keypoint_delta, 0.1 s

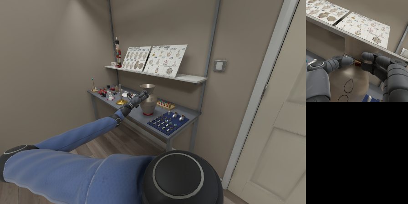R -76 314 960, 51 -28 82, 73 -37 -58, 21, tips 0 -23 159, 15 21 160, -15 21 160. Base. Head -72 22. Camera 1285, 0 38 92, 100 0 0

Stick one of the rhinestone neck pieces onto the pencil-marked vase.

R502500500497501502498501503t500501500i500499499m500500500 B500500500 E500500
